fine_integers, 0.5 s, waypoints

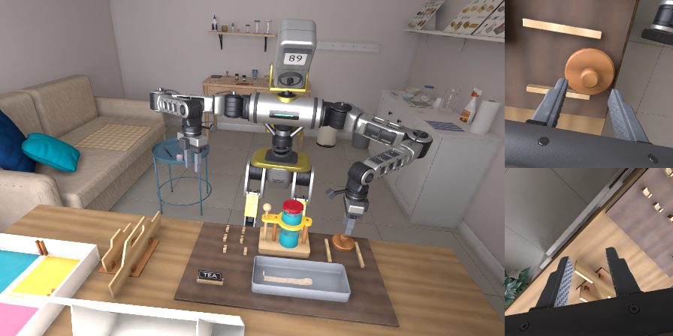R 350 -300 228, 9 0 -100, 50 87 5, 41. L 399 266 95, 1 0 -100, -100 1 -1, 50. Base. Camera 1206 47 720, -87 -13 -48, -17 98 4
35029,-29991,22800,7908,29473,366,4140,39869,26633,9485,-22127,22245,-124,5008,0,0,0

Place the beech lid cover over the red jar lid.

35026,-29984,22796,7907,29473,368,4140,39707,26789,5425,-22126,22243,-126,4208,37,3,1
